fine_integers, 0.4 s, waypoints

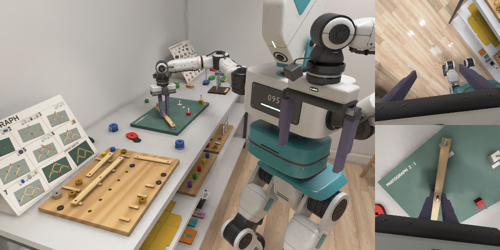R 172 -691 826, 0 0 -100, -97 22 0, 21. L 349 268 1107, 0 0 -100, 0 -100 0, 128. Base. Camera 884 574 1442, -51 -75 -43, -82 57 -2
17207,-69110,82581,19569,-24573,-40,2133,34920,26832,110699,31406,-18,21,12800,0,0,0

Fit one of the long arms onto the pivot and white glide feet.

17209,-69109,82482,19568,-24576,-30,3232,34919,26837,110691,31406,-18,19,12800,3,-2,-1
